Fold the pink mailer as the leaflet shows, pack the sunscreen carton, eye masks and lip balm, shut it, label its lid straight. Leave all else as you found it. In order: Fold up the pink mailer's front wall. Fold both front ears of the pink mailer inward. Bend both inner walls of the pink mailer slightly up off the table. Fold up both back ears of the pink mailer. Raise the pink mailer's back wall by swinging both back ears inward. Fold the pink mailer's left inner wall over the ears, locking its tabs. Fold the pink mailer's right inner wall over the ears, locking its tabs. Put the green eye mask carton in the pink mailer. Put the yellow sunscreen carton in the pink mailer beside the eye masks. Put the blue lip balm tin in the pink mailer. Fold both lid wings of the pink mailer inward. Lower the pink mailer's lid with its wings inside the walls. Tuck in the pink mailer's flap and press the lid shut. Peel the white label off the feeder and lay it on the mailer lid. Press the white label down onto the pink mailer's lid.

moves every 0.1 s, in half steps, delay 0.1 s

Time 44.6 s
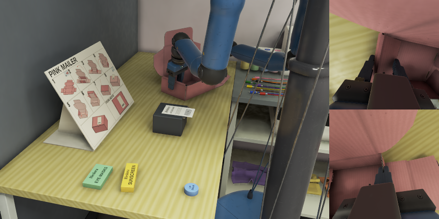C525 R548636658447570547566500575002e638590577 L515639616484596523566494575043e548589525

L470516507516498533490
L475512504518498523490
L482514503512500515484
L489516501506500508490
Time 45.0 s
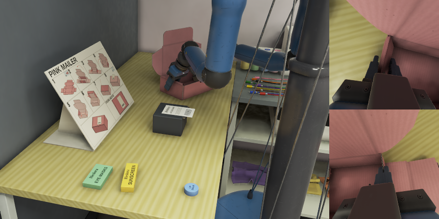C525 R548636658447570547566500575002e638590577 L510641617463587532566500575028e549589520

L495518503503498503490
L497516503501496503490
L497514501501498503486
hold
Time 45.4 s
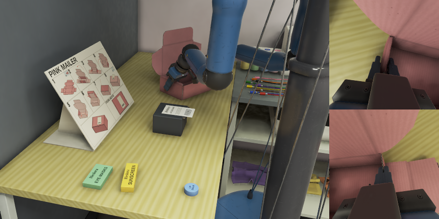C525 R548636658447570547566500575002e637590577 L509642617461585535567500574020e550590518

hold
hold
L497522501
L497534501
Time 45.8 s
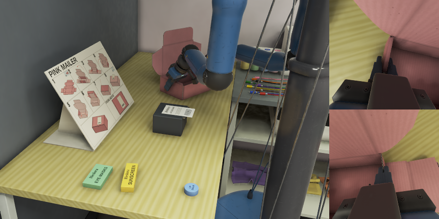C525 R548636658447570547566500575002e637590577 L509642617462585536568499573015e550590518

L499548497
L497560495497494501510
L498564493
hold
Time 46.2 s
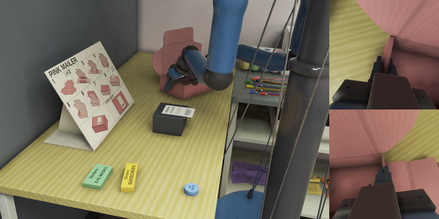C525 R548636658447570548567500574002e637590577 L509643617462584538569499573015e550590518

hold
hold
L494536498501492504491
hold
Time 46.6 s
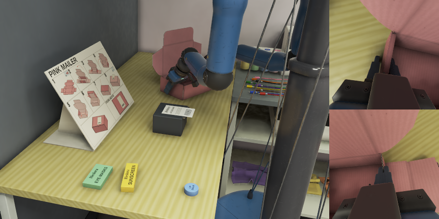C525 R548636658447570547566500575002e638590577 L510646616463586535568499573025e550590518

L493526502
L492514504
L494506506504494508487
L493502508
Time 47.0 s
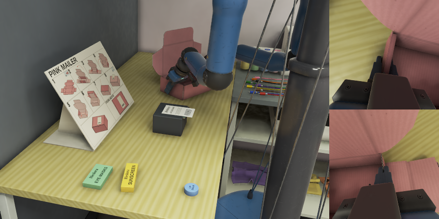C525 R548636658447570547566500575002e638590577 L510646616463586534568499574016e550590519

L493500508
hold
hold
R500504494499498497524 L497500503503496505500
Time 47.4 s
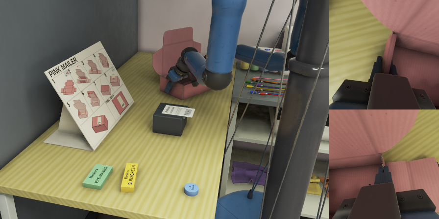C525 R548636659446570548566500575002e638590577 L509646616463586535567499574015e550590519

hold
R500506494497496497500
hold
hold
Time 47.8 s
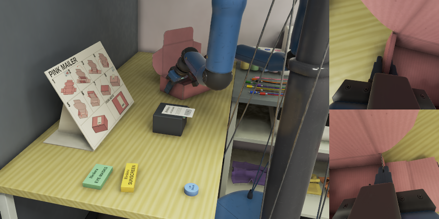C525 R548636659447570548566500575006e638590576 L509645617462586535567499574015e550590519

hold
hold
R506488494489500494500
R518472483473500485500 L498504499
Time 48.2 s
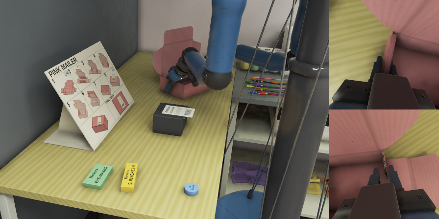C525 R548636658447571547565500576026e638590576 L509645617461585535567499575015e550590519

R537456491467500478500
R556444510465500478486
R570458536463500477500
R577484560464498475500
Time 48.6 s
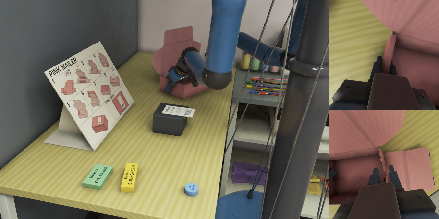C525 R558626658459587526566509574026e631589585 L509645617461585535567499575015e550590519

R578506570466498476500
R577520572465500478500
R572536568465502478500
R564552561466500476500
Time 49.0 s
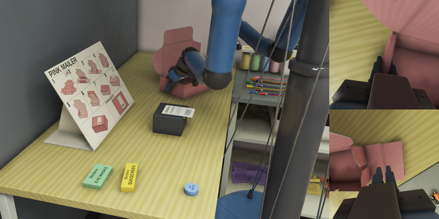C525 R572627671473596504567516572012e626586600 L509645617462585535567499575015e550590519

R551552549475500481500
R537542534488500492500
R521526518
R508508507
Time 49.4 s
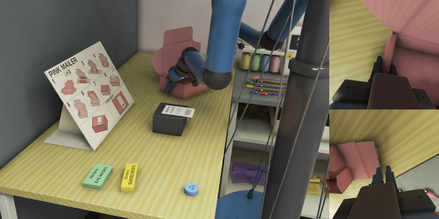C525 R584638682485598485569522569012e623579616 L509645617462586535567499575015e550590519

hold
hold
hold
hold
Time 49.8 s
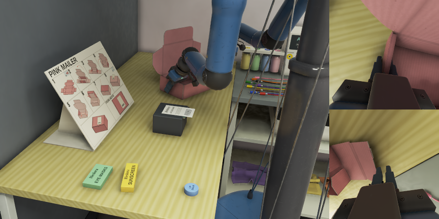C525 R585639683485598485570521569012e623578617 L509645617461585535566499575015e550590519

R492526504497500501500
R484548505494498504540
R480532496493498508540
R480502485492500510540
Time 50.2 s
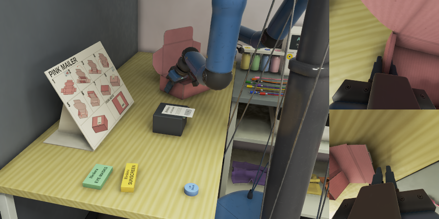C525 R583644683484597483569524569012e622577620 L509645617461585535566499575015e550590519

R479476480493500508540
R473464472491500508540
R469452466494500506500
R463440465494500506500
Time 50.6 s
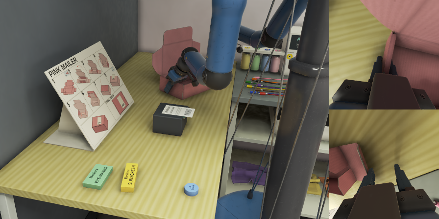C525 R579640680477595477567532567060e621577619 L509645617461585535566499575014e550590519

R459440459492500506500
R456446456491500508500
R454460455490500509500
R453474452487500513500
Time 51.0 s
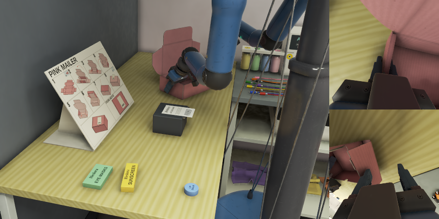C525 R570627671473592473565539565069e620579615 L509645617461585535566500575014e550590519

R449492449484500516500
R446508446482500517500
R446516446485500514500
R448518449493500508500
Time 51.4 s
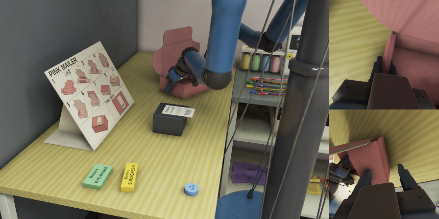C525 R559625659463585463560552560070e619580611 L509645617461585535566500575014e550590519

R457522458499500502500
R470526471506500496500
R483528482516500482500
R492530493530500474495
